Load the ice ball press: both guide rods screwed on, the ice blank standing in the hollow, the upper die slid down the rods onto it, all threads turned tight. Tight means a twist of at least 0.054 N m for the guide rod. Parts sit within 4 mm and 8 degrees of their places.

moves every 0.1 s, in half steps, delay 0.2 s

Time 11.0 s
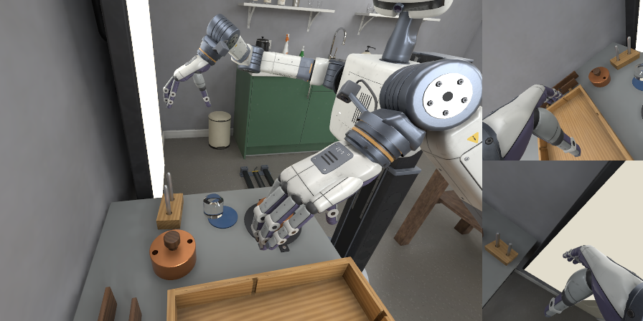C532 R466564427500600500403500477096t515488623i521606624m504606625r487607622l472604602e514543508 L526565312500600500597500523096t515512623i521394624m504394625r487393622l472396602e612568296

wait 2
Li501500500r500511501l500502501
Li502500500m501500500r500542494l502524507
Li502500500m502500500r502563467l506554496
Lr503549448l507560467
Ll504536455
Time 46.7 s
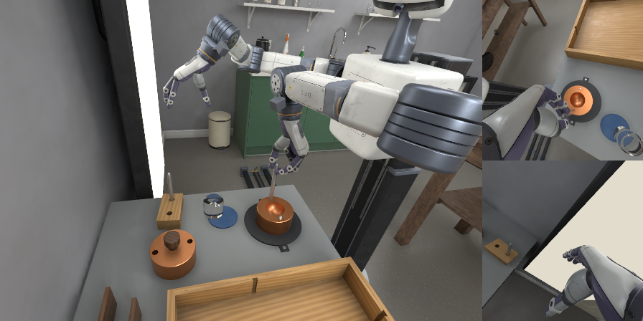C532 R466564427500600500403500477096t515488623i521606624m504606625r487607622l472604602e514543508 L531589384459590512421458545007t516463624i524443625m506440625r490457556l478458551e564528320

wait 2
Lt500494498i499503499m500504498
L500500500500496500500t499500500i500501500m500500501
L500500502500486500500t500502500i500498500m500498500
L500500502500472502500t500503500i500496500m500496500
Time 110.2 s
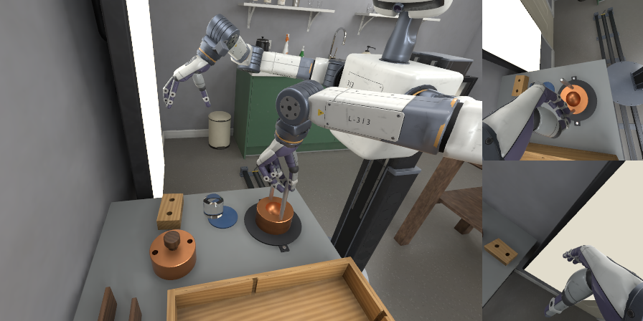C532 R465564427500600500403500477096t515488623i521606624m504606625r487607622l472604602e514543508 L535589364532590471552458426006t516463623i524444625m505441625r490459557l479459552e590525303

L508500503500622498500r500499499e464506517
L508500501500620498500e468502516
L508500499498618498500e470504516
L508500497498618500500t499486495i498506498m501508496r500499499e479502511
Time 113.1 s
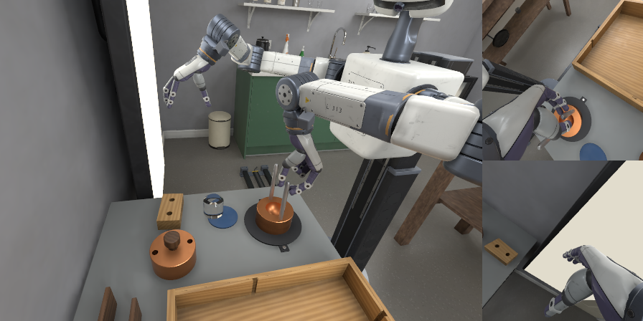C532 R466564427500600500403500477096t515488623i521606624m504606625r487607622l472604602e514543508 L536589364458590491409458505019t515470625i524436625m507436625r490459563l478461556e579527308

L495500505500388500500r500501501l500500502e509496495
L496502503502388500500
L494500501500386500500e523492489
L494500501500388500500
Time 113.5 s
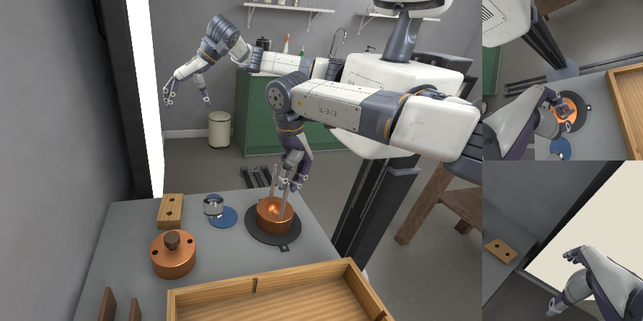C532 R466564427500600500403500477096t515488623i521606624m504606625r487607622l472604602e514543508 L536589364475590464431458441018t515470624i524436625m507437625r490460566l478461559e579527308

L494498499500386500500
L496500497500386502500e536494483
L496500497498386502500
L496500497498388500500
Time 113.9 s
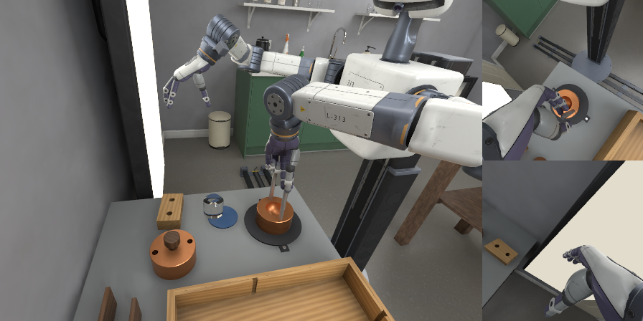C532 R466564427500600500403500477096t515488623i521606624m504606625r487607622l472604602e514543508 L536589364509590457495458410018t515470624i524436625m507437625r490460566l479461560e583527305

L496500497500388500500e537490487
L497500494500386502500
L499498492500386502500
L501500492500384500500e529488494
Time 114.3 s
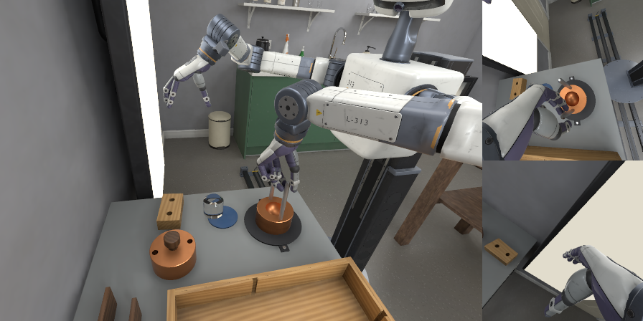C532 R466564427500600500403500477096t515488623i521606624m504606625r487607622l472604602e514543508 L536589364537590476562457434018t515470624i524436625m507437625r490460566l479461560e591525303

L501500494500386500500e522482499
L501500496500386500500
L503500496500386500500
L505500495500386500500e499478508
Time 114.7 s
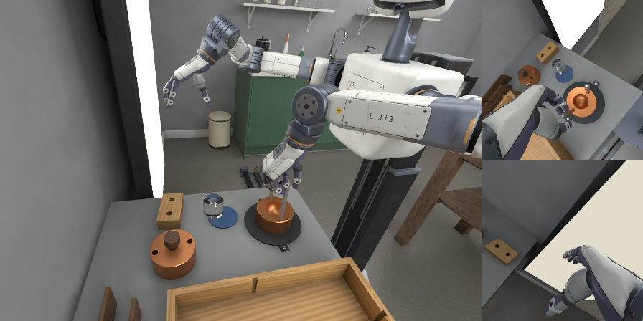C532 R466564427500600500403500477096t515488623i521606624m504606625r487607622l472604602e514543508 L536589364542590510591458500018t515470624i524436625m507437625r490460566l479461560e597522301

L506500497498388500500
L506500497498386500500
L504500499500388500500e474472520
L504500499500402500500
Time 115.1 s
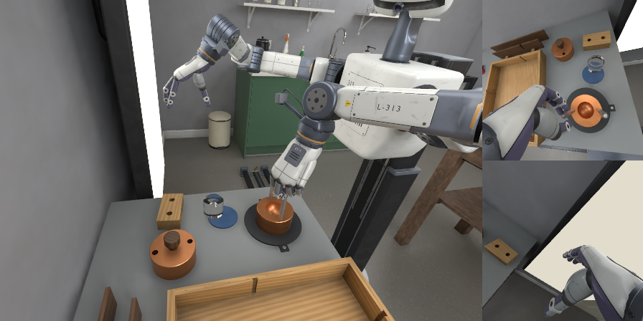C532 R466564427500600500403500477096t515488623i521606624m504606625r487607622l472604602e514543508 L536589364522590537564458564018t515470624i524436625m507437625r490460566l479461560e598518302

L504500501500424500500
L502500502500456500500
L500500500
hold
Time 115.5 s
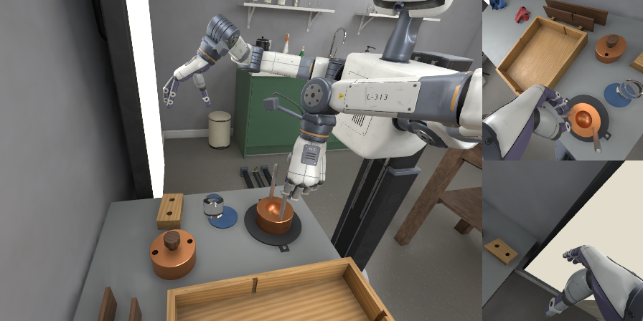C532 R466564427500600500403500477096t515488623i521606624m504606625r487607622l472604602e514543508 L536589364494590542509458591018t515470624i524436625m507437625r490460566l479461560e593514306

hold
hold
hold
hold
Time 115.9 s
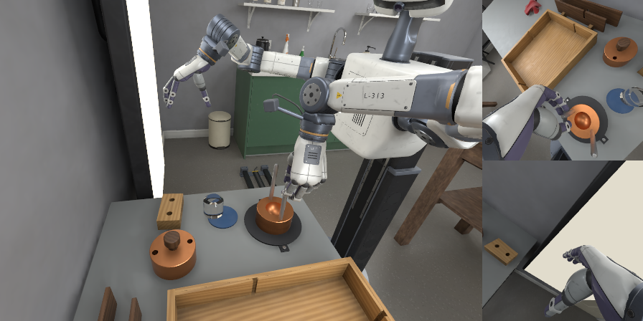C532 R466564427500600500403500477096t515488623i521606624m504606625r487607622l472604602e514543508 L536589364491590542502458591018t515470624i524436625m507437625r490460566l479461560e592514306

L500502500
L500502500500498500500
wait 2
L500500500500502500500t500495500i500504500m500505500
hold
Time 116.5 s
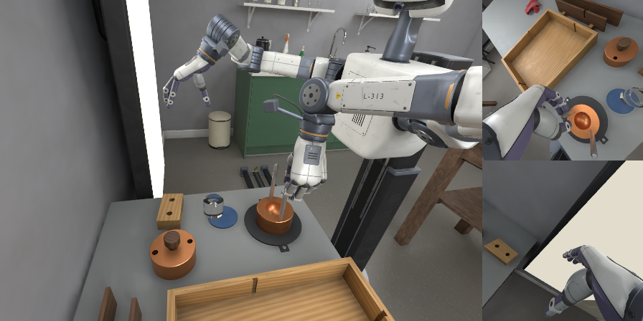C532 R466564427500600500403500477096t515488623i521606624m504606625r487607622l472604602e514543508 L536589364490590542502458591018t515470624i524436625m507437625r490460566l479461560e592514306

L500500500500506500500t500495500i500504500m500505500
L500500502500510500500t500495500i500504500m500499500
L498500502500522500500t500500499i500504500
L498500502500536500500t500498499i499500500m500502499
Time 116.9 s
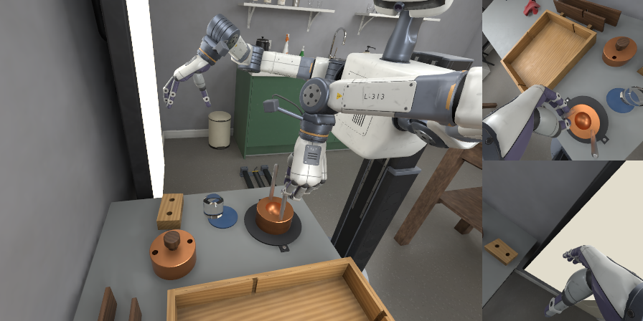C532 R466564427500600500403500477096t515488623i521606624m504606625r487607622l472604602e514543508 L536589364492590542504458591010t515465625i524441625m507440626r490460566l479461560e592514306

L496500501502558500500t500492498i499503499m499507498r500500499l500500499e517510492
L494500501502578500500t501488497i499505498m499508497r500500497l501500497
L494500503500596500500t501487496i499507498m500508497
L495500505500606500500t501486495m500508496r500500497l501499497
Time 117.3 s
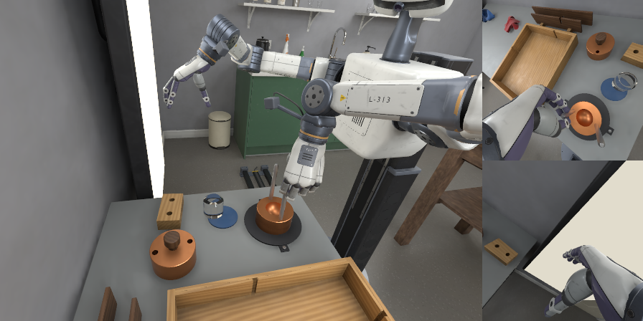C532 R466564427500600500403500477096t515488623i521606624m504606625r487607622l472604602e514543508 L536589364506590543532458585008t515463624i524441626m506440626r490460565l479461559e594515305

L493500505500614500500i498507497m500509496r500500497e513520488
L495500507502616500500t501484494i498508497m500510496r500500497l500500498e505516493
L495500509502618500500t500486495i499507497m500509496r500500497l500500498
L497500508502616500500t500487496i499506498r500500497l500500498
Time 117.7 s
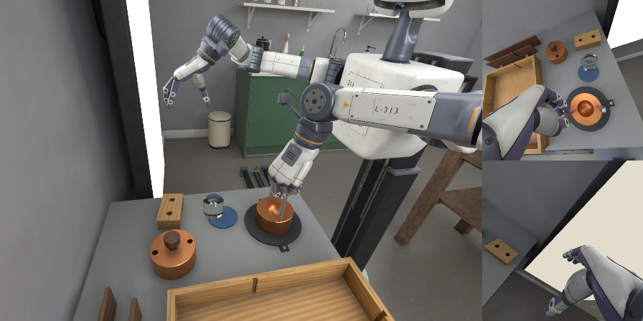C532 R466564426500600500403500477096t515488623i521606624m504606625r487607622l472604602e514543508 L536589364533590527581458540007t516463624i524441625m506440626r490460561l479460555e598520302

L499500510500616500500t500485494i499507497l500499498e480512503
L501500510500616500500t501483494i498508498m500510496r500499498l500499498e473506508
L503498510502616498500t500485494i498507498m500509496l500499498e467508510
L505498509502616498500t501483494m500510496e465510511
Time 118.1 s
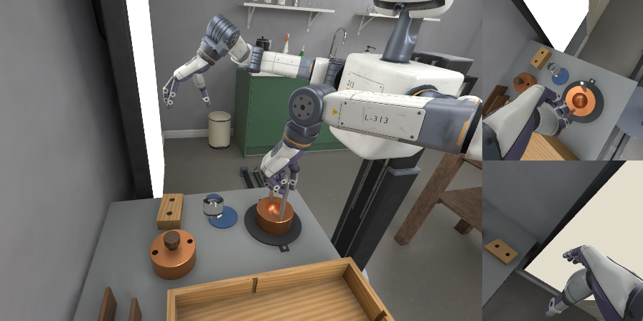C532 R466564427500600500403500477096t515488623i521606624m504606625r487607622l472604602e514543508 L536589364543590494585458469007t516463624i524442625m506440625r490460558l479459553e595523301

L507500509500616498500t501481492i498509496m499511495r499499499l500499499e461510513
L507500507500616498500e460508515
L509498505500614498500m500511495r499499499e466504515
L508498503500614498500i499508497r500498499e466504517
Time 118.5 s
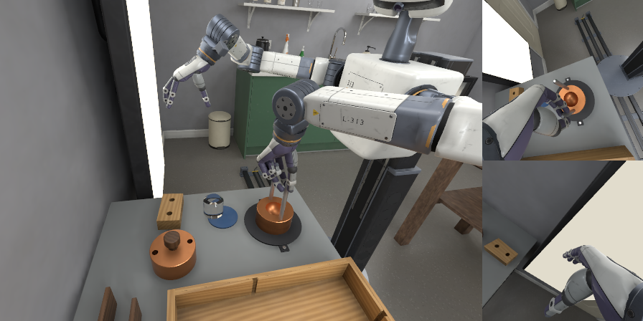C532 R465564427500600500403500477096t515488623i521606624m504606625r487607622l472604602e514543508 L535589364525590464535457416006t516463624i523442625m505441625r490459557l478458551e589525303

L508498503500616498500e466508517
L510498501500616498500e472506514
L510498499500614498500e478502513
L510498497498616498500e481500511
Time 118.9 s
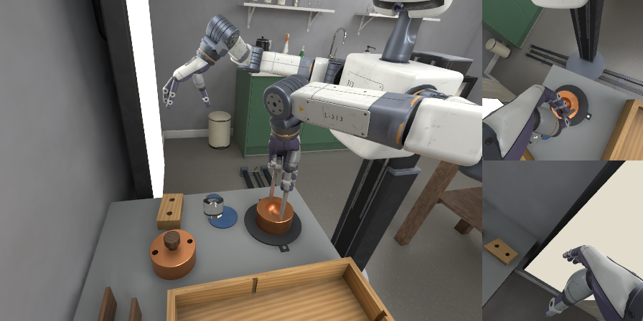C532 R465564427500600500403500477096t515488623i521606624m504606625r487607622l472604602e514543508 L535590364492590458463458417006t517462624i524442625m506441625r490457556l478458551e582526306

L509498495498614500500e489502508
L507498495498614500500t499482492e494502503
L507498493498614500500t498485494i498507498m500509496e500502500
L505498491498610500500t498486495i498506498m500508496e507500495
